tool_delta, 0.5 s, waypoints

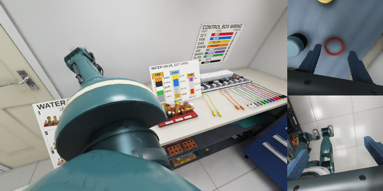R 355 166 -259, 0 100 0, 33 0 -95, 110. L -319 486 638, 2 100 -1, -48 2 88, 54. Base. Head 71 38. Camera 533, 0 62 79, 100 0 0

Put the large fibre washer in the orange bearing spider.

R500500500 L500498523500500500500 B500500500
